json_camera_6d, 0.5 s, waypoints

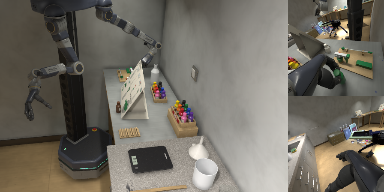R -561 87 1338, 61 79 2, -53 43 -73, 96, tips 15 -12 123, 21 106 124, 4 106 125, -13 107 122, -28 104 102. L -24 -265 2218, -35 68 65, 53 -43 73, 15, tips 15 -31 124, 24 -61 125, 6 -62 126, -10 -40 58, -21 -40 53. Base. Camera 1067, 6 -84 -54
{"right": {"position": [-0.561, 0.087, 1.338], "rotation": [0.589, -0.433, -0.682, -0.532, 0.428, -0.731], "gripper": 0.096, "thumb": [0.015, -0.012, 0.123], "index": [0.021, 0.106, 0.124], "middle": [0.004, 0.106, 0.125], "ring": [-0.013, 0.107, 0.122], "little": [-0.028, 0.104, 0.102]}, "left": {"position": [-0.024, -0.265, 2.218], "rotation": [-0.772, -0.599, 0.213, 0.534, -0.428, 0.729], "gripper": 0.015, "thumb": [0.015, -0.031, 0.124], "index": [0.024, -0.061, 0.125], "middle": [0.006, -0.062, 0.126], "ring": [-0.010, -0.040, 0.058], "little": [-0.021, -0.040, 0.053]}, "base": [0.000, 0.000, 0.000]}

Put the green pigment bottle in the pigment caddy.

{"right": {"position": [-0.561, 0.087, 1.338], "rotation": [0.589, -0.432, -0.683, -0.532, 0.429, -0.730], "gripper": 0.096, "thumb": [0.015, -0.012, 0.123], "index": [0.021, 0.106, 0.124], "middle": [0.004, 0.106, 0.125], "ring": [-0.013, 0.107, 0.122], "little": [-0.028, 0.104, 0.102]}, "left": {"position": [-0.014, -0.265, 2.119], "rotation": [-0.803, -0.595, -0.001, 0.352, -0.476, 0.806], "gripper": 0.000, "thumb": [0.017, -0.046, 0.120], "index": [0.023, -0.054, 0.123], "middle": [0.006, -0.055, 0.123], "ring": [-0.010, -0.041, 0.056], "little": [-0.021, -0.040, 0.051]}, "base": [0.000, 0.000, 0.000]}
